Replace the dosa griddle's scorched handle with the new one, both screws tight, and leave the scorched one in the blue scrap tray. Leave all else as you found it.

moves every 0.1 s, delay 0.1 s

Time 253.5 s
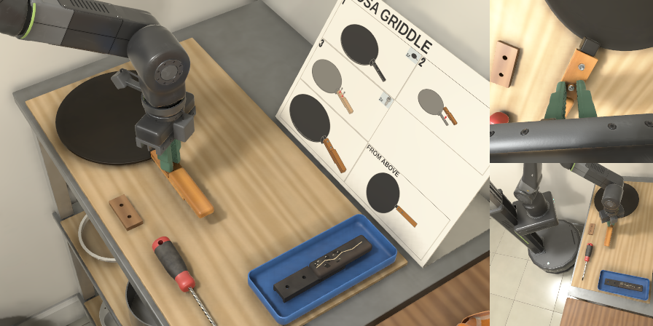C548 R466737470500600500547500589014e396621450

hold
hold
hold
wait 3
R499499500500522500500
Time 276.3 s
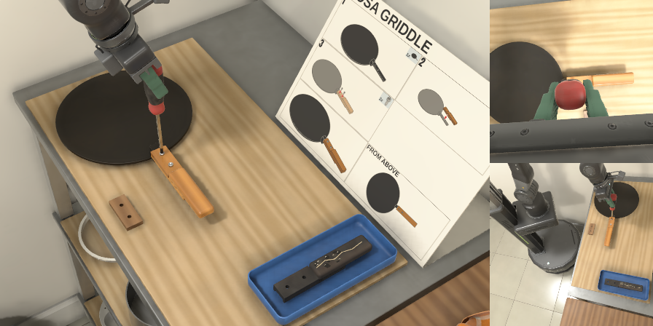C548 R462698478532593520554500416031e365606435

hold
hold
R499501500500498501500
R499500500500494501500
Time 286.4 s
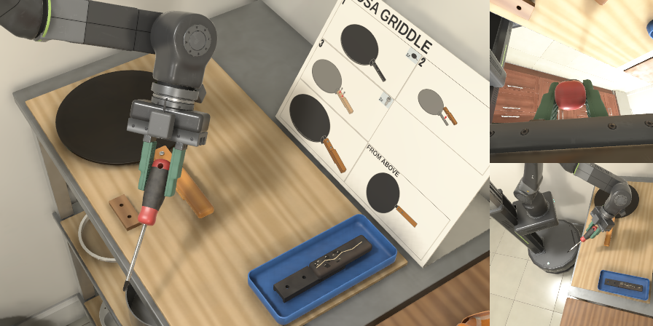C548 R465714433482575436597501474031e400622449

R501512489492483501500
R502512489491483500500
R502512490491483499500
R502512490492483499500
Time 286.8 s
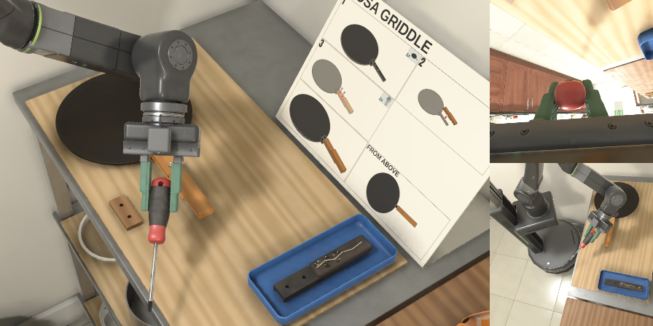C548 R466719429499566425600501499031e399623451

R502512490492483499500
R503513490492483498500
R503517492492483498500
R502522493492483497500
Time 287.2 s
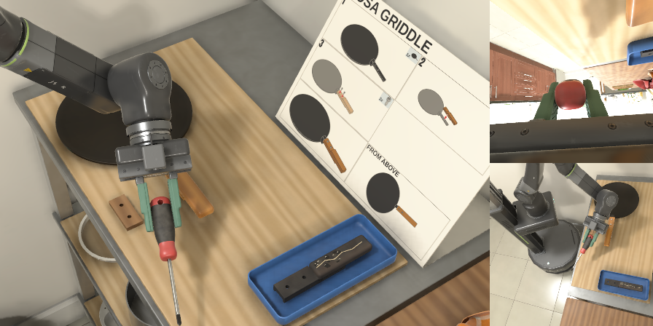C548 R468725425520557420597500524031e400623452

R502527495492484497500
R502531497494486497500
R501528499496489498500
R500521500497492498500
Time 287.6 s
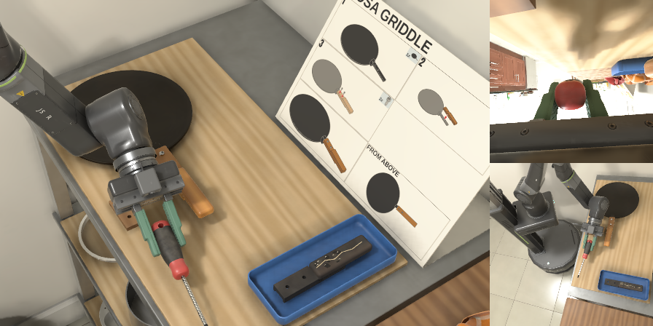C548 R470738423542546422588500548031e409631454

R499514500498495499500
R499509500499497499519
R499504500
hold
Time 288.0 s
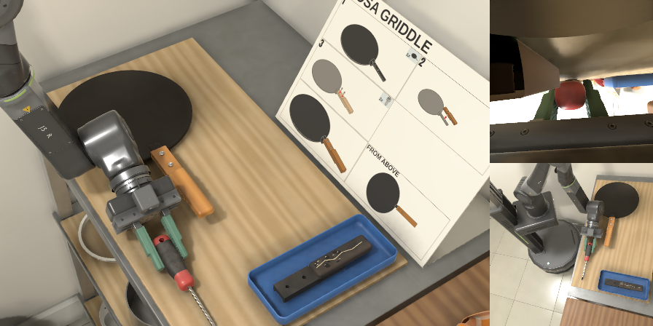C548 R470744423548543424584500554031e413634454

hold
hold
hold
hold
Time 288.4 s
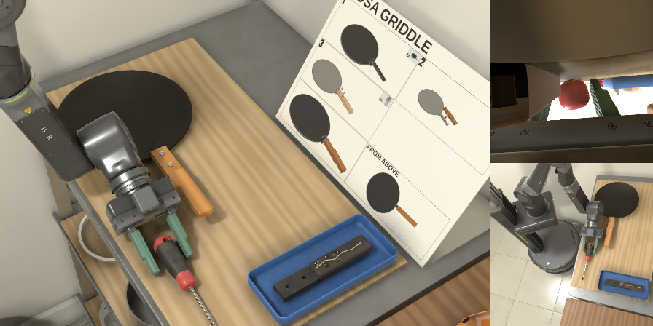C548 R470744423548543424584500554050e413634454

hold
R498493501
R497486503
R495478504501501500500
R493473505503502502500
R492469503507505504500
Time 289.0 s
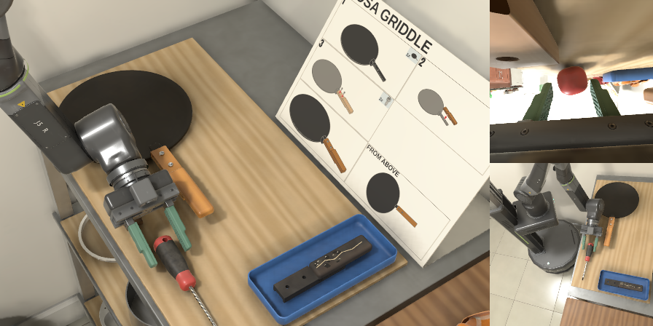C548 R469739424548544424585500553050e409630454

R490469501510508506500
R490471499512510506500
R490474498512510506500
R491476498513510505500
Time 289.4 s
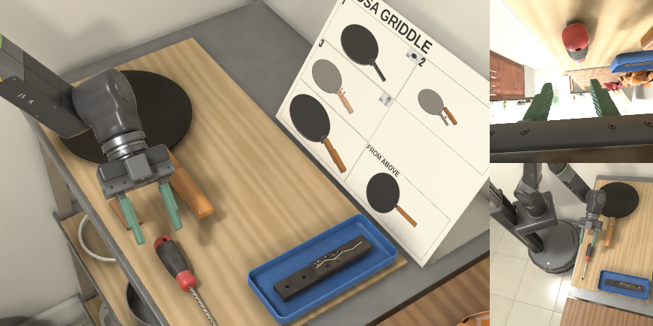C548 R465725424534559427590500543050e392618447

R491476499513509505500
R491476500513509505500
R491476500513510504500
R492479500512509503500
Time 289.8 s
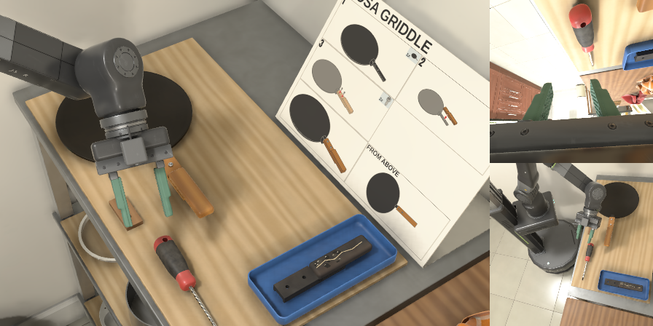C548 R462717424522573435595500532050e385613442

R494482500510507503500
R496489500506504502500
hold
hold
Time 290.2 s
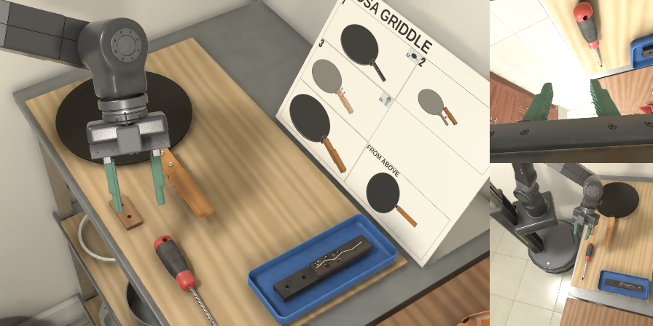C548 R460709424512582445597500522050e379610438

hold
hold
hold
hold
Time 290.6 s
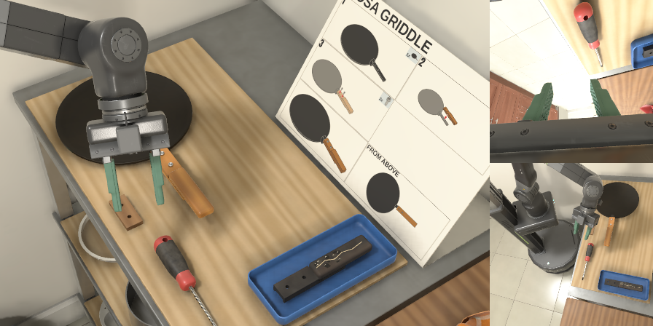C548 R460709424512582444598501522050e379610438

hold
hold
hold
hold
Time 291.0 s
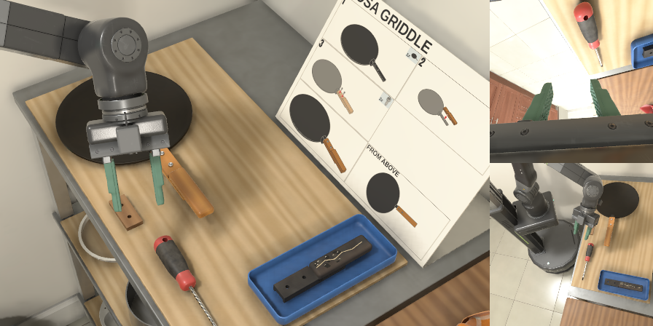C548 R460709424512582444598501522050e379610438

done
